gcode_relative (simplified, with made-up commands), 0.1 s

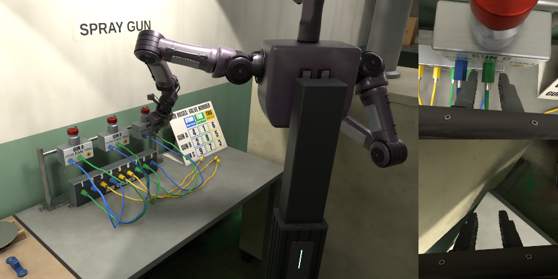R 355 -172 214, 45 6 -89, -89 11 -44, 28. L 400 547 233, 35 35 -87, 71 -70 1, 28. Base. Camera -1105 417 846, 91 -8 -40, -7 -100 3

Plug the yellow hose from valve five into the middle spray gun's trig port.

T2 G91 G1 X-8.5 Y-9.0 Z11.9
